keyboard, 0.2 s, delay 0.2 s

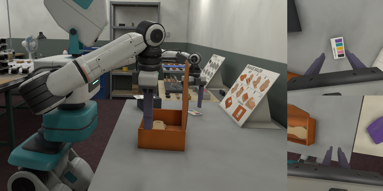R 19 250 741, 1 98 17, -8 17 -98, 21. L 274 372 1401, -1 100 -3, 93 2 38, 85. Base. Camera 421, 1 22 97, 100 -2 0

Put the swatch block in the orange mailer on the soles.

L> d1 f1 w1
